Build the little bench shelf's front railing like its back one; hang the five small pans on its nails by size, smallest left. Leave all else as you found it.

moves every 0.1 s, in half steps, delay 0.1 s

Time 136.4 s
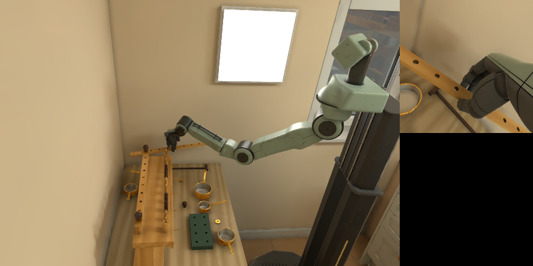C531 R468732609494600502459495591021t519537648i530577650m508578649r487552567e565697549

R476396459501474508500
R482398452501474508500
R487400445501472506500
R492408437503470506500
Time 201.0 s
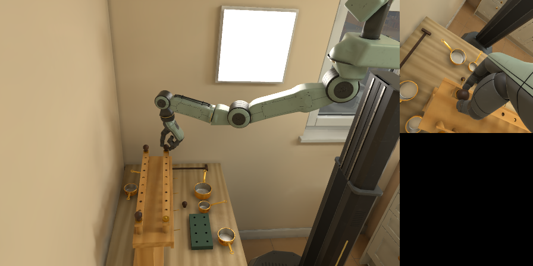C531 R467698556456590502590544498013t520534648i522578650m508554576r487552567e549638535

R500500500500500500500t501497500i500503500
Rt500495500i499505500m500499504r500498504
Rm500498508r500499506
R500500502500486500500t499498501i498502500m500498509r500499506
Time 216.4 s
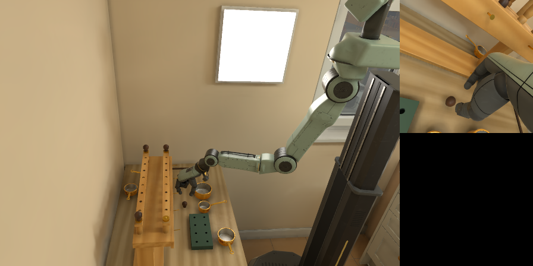C531 R493760542501600499402502518021t519528649i520585650m508552589r487548579e606689525

R496538501
R500520500
hold
hold
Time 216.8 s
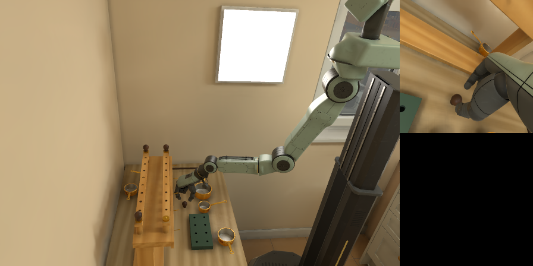C531 R492769541500600500401500516021t519528649i520585650m508552589r487548579e604688525

R500516500
R500534500t500503500i500498500
R500538500t500506500i500494500
R500530500t500506500
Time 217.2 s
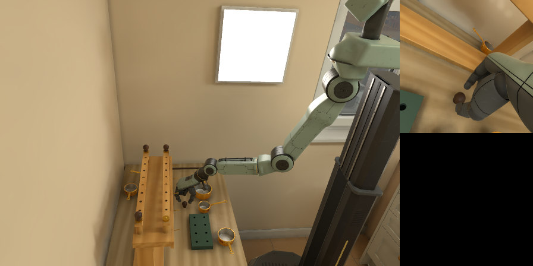C531 R492773541500600500401500516021t519528649i520584650m508552589r487548579e603688525

R502518500t500504499i500496499
Rt501512497i502488497m500500498r500500498
Rt500502499i500497499m500500501r500500501
Rt501506499i501493499m500500498r500500499
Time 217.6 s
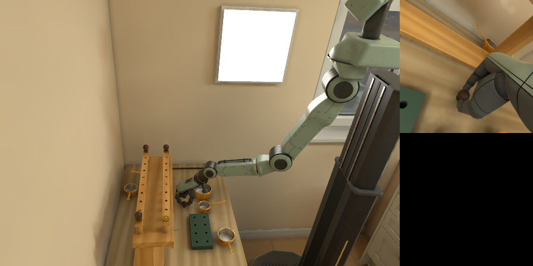C531 R492777541500600500401500516011t519535648i521578649m508552589r487548579e601687526

Rt501513497i502487497m500500496r500500497
Rt502516496i503484496
Rt501514496i502486496m500500496r500500496
Rt501510497i501490497m500500496r500500497
R500496500t501506499i500495499m500500496r500500497
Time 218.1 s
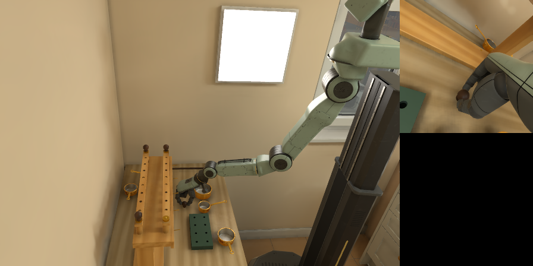C531 R492777541500600500401500516009t519536648i521576650m508552584r487548575e601687525

R500480500t501504499i500496499m500500496r500501497
R500460500i500497499m500501497
R502438498t500503500i500498500m500501500r500501499
R506422497t500502500m500500502r500500501
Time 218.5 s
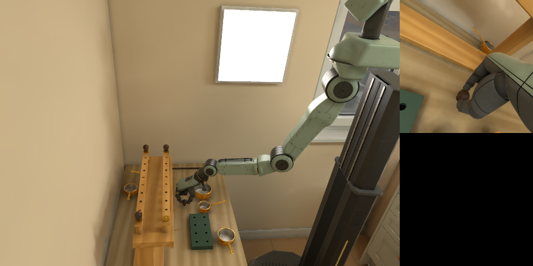C531 R492773541500600500401500516011t520535648i521577650m508553579r487549571e603688525

R511406494499498496500t500503499m500499503r500500502
R519394489497496494500t500502499m500500503r500500502
R524388481497492492500t500501500i500498499m500500503r500500502
R529390474496488488500m500500503r500500503
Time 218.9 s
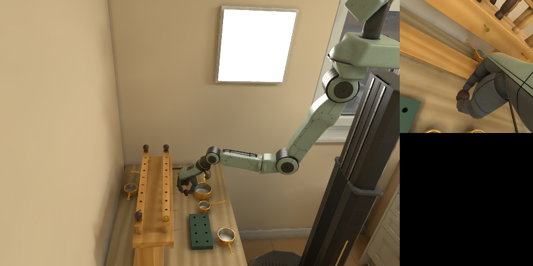C531 R495752540501600499401501515011t519535648i520578650m508552582r487549573e609690524

R527392462494482485500m500500503
R522394453491474481500i500499500r500499502
R502398441493462481500m500500502
R483402434493452481500
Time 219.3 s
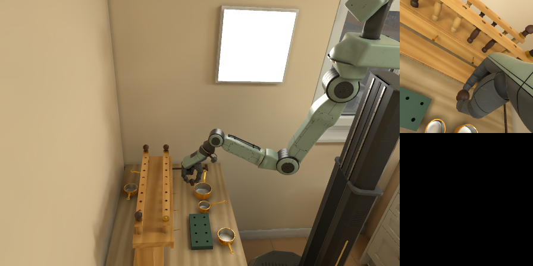C531 R501729532511599497401511501012t519534649i520578650m508552585r487549576e607690524

R462410428494446485500
R446416426495444491500r500500501
R440420425496444497500
R438424423494446501500t500501500
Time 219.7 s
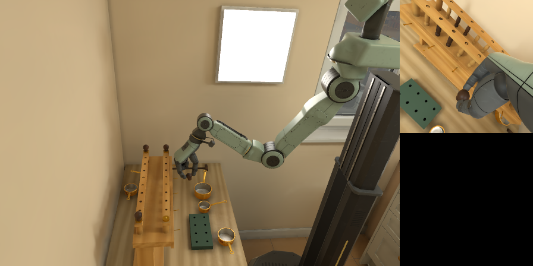C531 R495709517521598500409520463012t519534649i520578650m508552586r487548577e587681524

R439428419495450505500m500500501
R441430417497452508500r500500501
R446436412497452510500
R454440407496452513500
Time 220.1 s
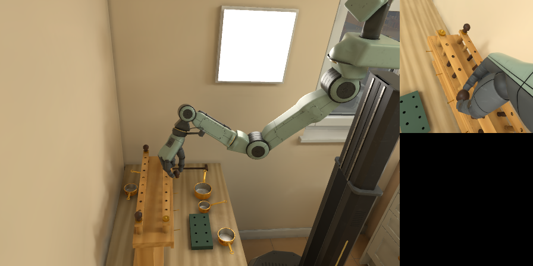C531 R481693499517598506430516430012t519534649i520578650m508552587r487548577e568666519

R461448400494452515500
R468456393494452515500
R481468387494452513500
R495482384493450511500m500500501
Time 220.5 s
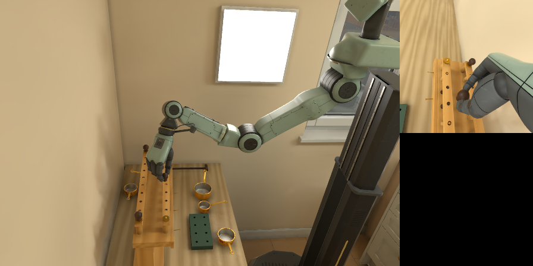C531 R472681478505600507460509409012t519534649i520578650m508552587r487548578e556652510

R511506386493450507500
R525526394492452503500
R532540417492462499500
R531548444494472497500
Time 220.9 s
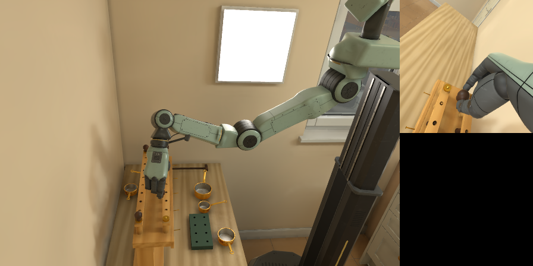C531 R472681455498600504492504400012t519534649i520578650m508552588r487548578e552643499

R521548473496484497500
R509540493
R502522500
R500508502
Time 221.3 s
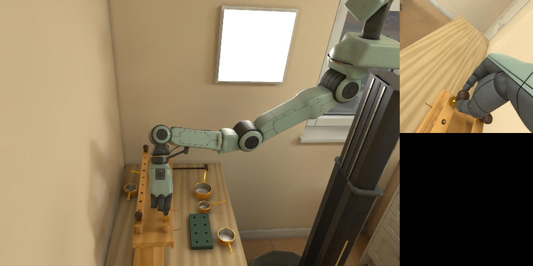C531 R478690444500600500510500401012t519534649i520578650m508552588r487548578e552642496

hold
R500500500
hold
R500506500
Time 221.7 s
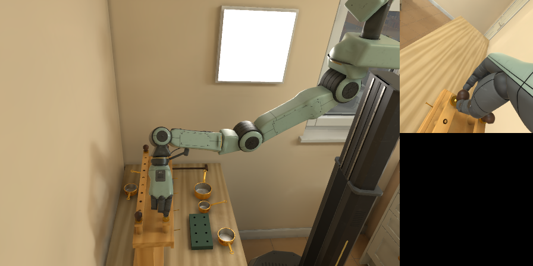C531 R478692444500600500510500401012t519534649i520578650m508552588r487548578e552642496

R500514500
R500516500
R500512500
R500512500
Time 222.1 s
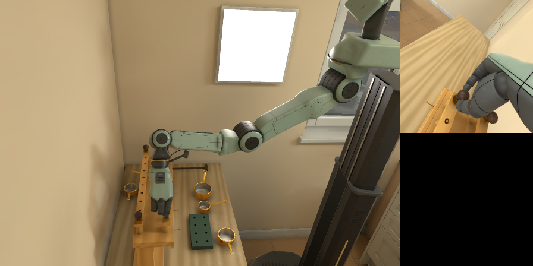C531 R478695444500600500510500400012t519534649i520578650m508552588r487548578e552643496

R500512500
hold
R500500500
hold
hold
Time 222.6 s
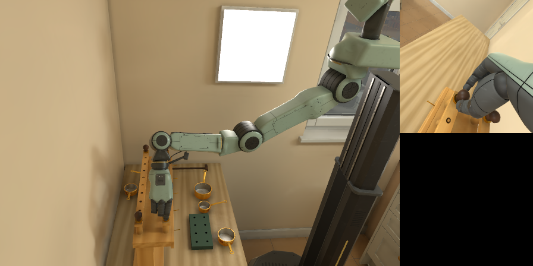C531 R478697444500600500510500400012t519534649i520578650m508552588r487548578e553643496

R500500500500514500500t500504499i500497499
R500500500500530500500t501514496i502487496m500500498r500500499
R502500500500544502500t503526491i504475491m500500496r500500497
R500500500500554502500t505535486i506467486r500500496
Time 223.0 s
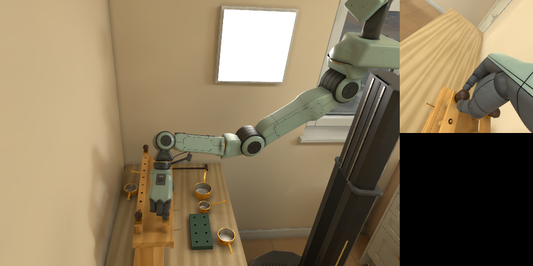C531 R477697444500600500499500400010t519535649i521577650m508552588r487548578e556648496

R500500500500560500500m500500496
R500498500500566500500m500500496r500500497
R502498500500566500500m500500496r500501497
R502500498500566500500m500500496r500501497
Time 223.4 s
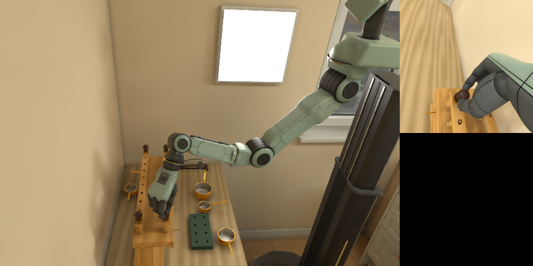C531 R477697445500600500449500414008t518537648i522576650m509552581r487549573e566662497

R500500498500566502500m500500496r500501497
R502498498500566502500
R500500498500566500500t507533487m500501498r500501497
R500500498502564500500
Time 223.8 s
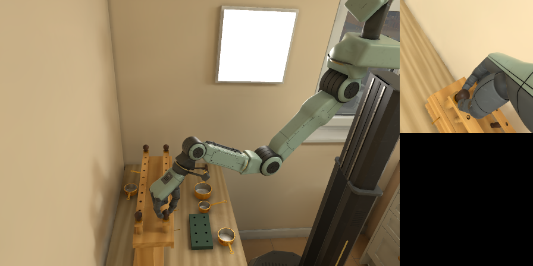C531 R478697445500600499417499444008t517537648i522576650m509552577r487550570e576670494

R500498498502564500500
R500500498502566500500
R500500498502568500500t508533487m500501499r500501499
R500498498502568500500
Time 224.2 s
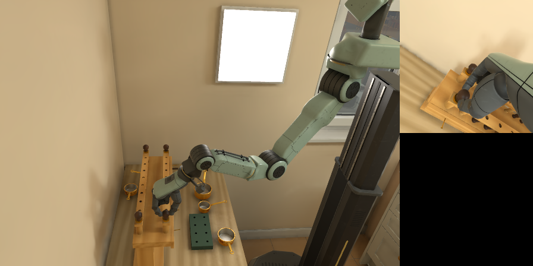C531 R478697445500600499400500497009t518537648i522576650m509553576r487551568e580671488

R500500498502568500500
R500500498502568500500
R500498498502568500500
R500500498502570500500
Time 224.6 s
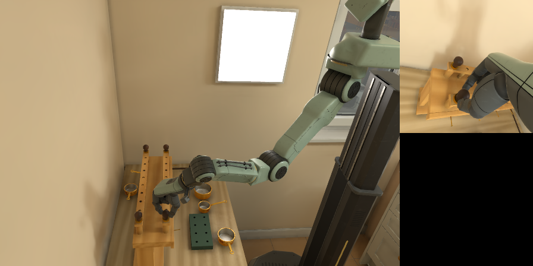C531 R478697445499600499412500547009t518537648i522576650m508554575r487552567e578665480

R500500498502566498500
R498498498502560498500
R498498498502554500500
R500498498500546500500t509534487
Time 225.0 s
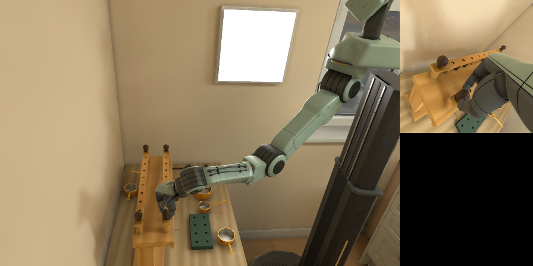C531 R478697445499600500444500583009t518537648i522576650m508554575r487552567e570653471

R498500498500540498500
R498498498500532498500t504517495i501483495
R498498498500524498500t499500500i500499500
R498500500500516498500t499499500i501500500
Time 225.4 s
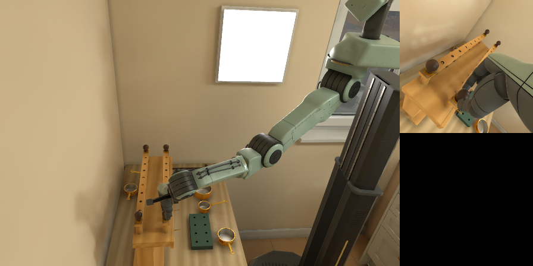C531 R478697445499600500469500595010t518536648i521576650m508554575r487552567e564638466

R500500500t500499500i501500500
Ri500500499
Rt501499500i500500499
Rt501495500i499504500m500500501r500500501
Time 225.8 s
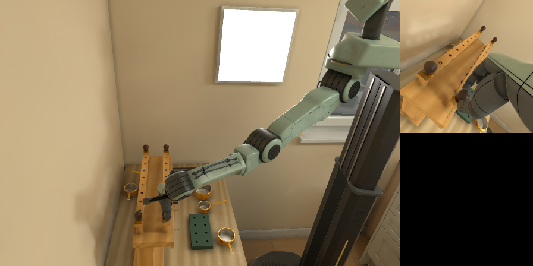C531 R478697445499600500474500597013t517534648i522578650m508554575r487552567e561632464

Rt502494500i498506500m500499506r500498506
R500498500500498500500t502496500m500499507r500497508
R500498502500490500500t501499500i499502500m499500507r500497508
R502500502500478500500i499499500m499500507r500499506
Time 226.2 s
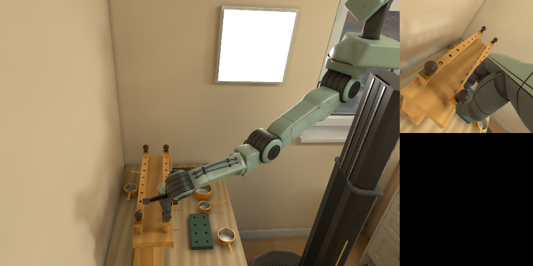C531 R478697444500600500472500596020t519529649i520584650m508553582r487549574e561632465

R502502502500468500500m500499506r500500504
R500500502502464500500r500500503
R500500502498458498500m500500502
R498500502487450492500m500500502r500500501
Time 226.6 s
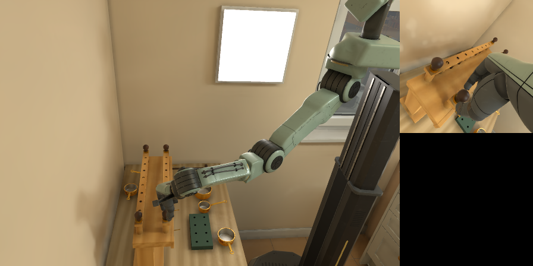C531 R478697445500600500453500588019t519529649i520583650m508552588r487548579e567646468

R495502507480446482500
R491502507476440473500
R488502504475434465500
R488500500480430466500
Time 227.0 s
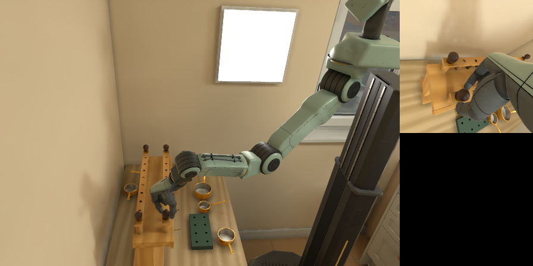C531 R478697445519598489420522555019t519529649i520583650m508552590r487548580e568655477

R490500497486428472500
R495500495494428483500
R499498492497428494500
R501500494498426498500
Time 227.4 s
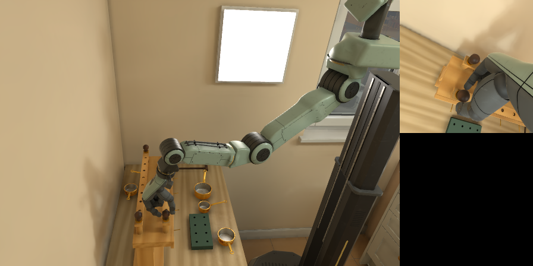C531 R477697445540592499409540504019t519529649i520583650m508552590r487548580e560647483

R501500494500426500500
R501500494500426500500
R501500494500426500500
R503500496500426500500
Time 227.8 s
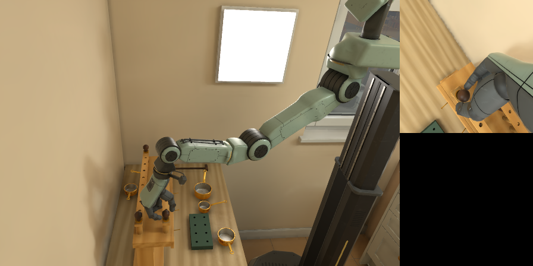C531 R477697444535591521421541454019t519529649i520583650m508552590r487548580e557644483

R503498496498426500500
R505500495498426500500
R506498497500428500500
R506500497500428498500
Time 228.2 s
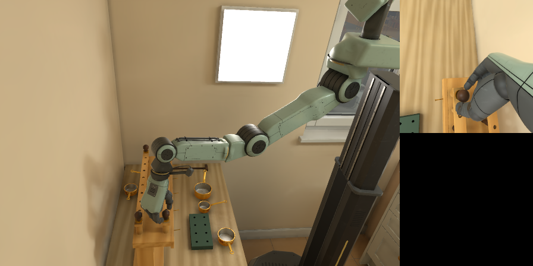C531 R477697444517592536459540418019t519529649i520583650m508552590r487548580e555639483

R506500497500426498500
R506500499502426500500
R508500499502426502500
R508498499504426501500
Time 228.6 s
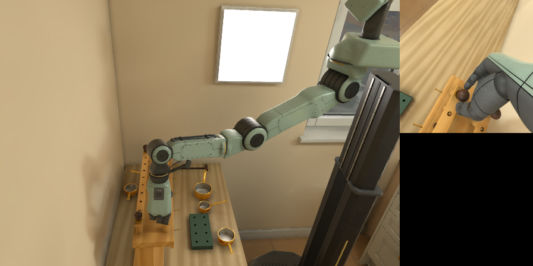C531 R477697444495591541509542409019t519529649i520583650m508552590r487548580e551631481

R510500501506424501500
R508498503504424501500
R507500505502424500500
R505500505500424498500
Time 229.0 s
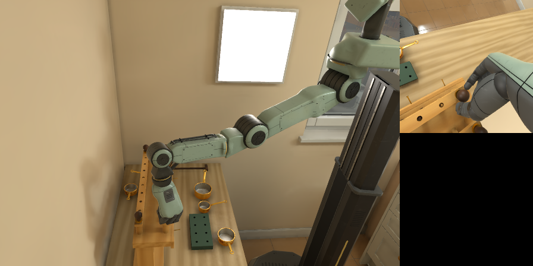C531 R478697443471590534557544431019t519529649i520583650m508552590r487548580e551626478

R505500507500424498500
R505500507502424500500
R505500505502424500500
R505498505502424500500
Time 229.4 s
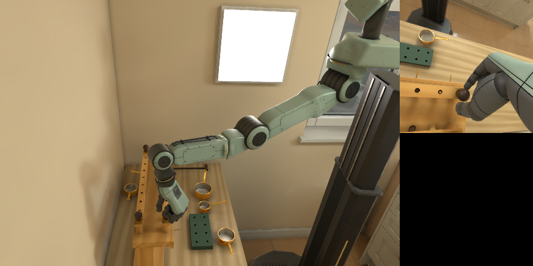C531 R478697444458590512586544474019t519529649i520583650m508552590r487548580e552627477

R503500508500428500500t500501500
R501500508500444500500t500505500i500496500
R501500506502460500500
R500500502502478500500t500504500i500496500
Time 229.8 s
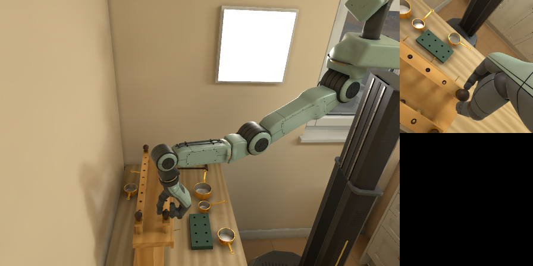C531 R479697444457590491588544518015t519532649i520581650m508552590r487548580e554633477

Rt500504500i500496500
Rt500499500i500496500
Rt501504499i501495499
Rt502518495i503483495m500500497r500501497
Rt503531489i505472489m500499496r500500496
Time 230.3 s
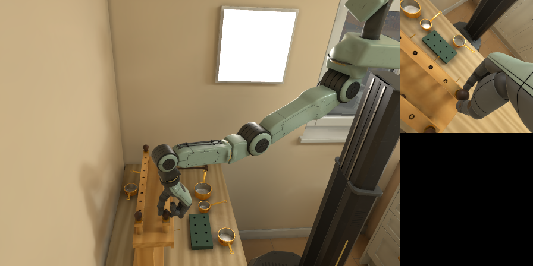C531 R479697444457590489587544523012t519533649i520578650m508552590r487548580e555633476

R500500500500504500500t504534487i506469487
R500500500500516500500t504534487i506468486m500500496r500500497
R500502500500532500500t505532488i499468486m500500496r500500497
R502502500500552500500t509530489i494468486m500500496r500500497
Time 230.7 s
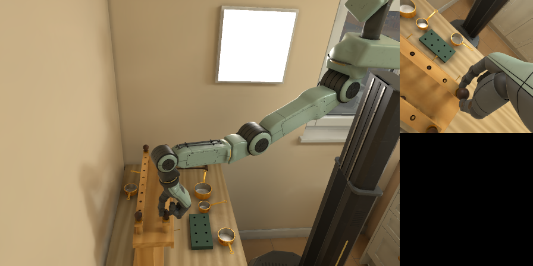C531 R478697444456590491588545519005t516539647i532575650m508551585r487548575e554633476

R503502490500566500500t511532488i504468487m500500496r500501497
R501502490500574498500i502468486m500500496r500501497
R499502490498576498500
R497500492498576498500m500501497r500501497
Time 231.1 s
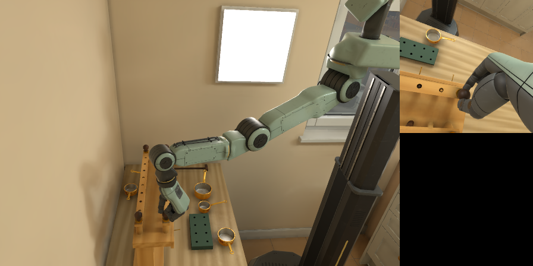C531 R478697444457589516584546471008t518537648i523576650m508552579r487549571e553629476

R497502494498576498500
R498502496496576499500
R496502497496576499500t509533487m500502499r500502498
R496502497498574498500
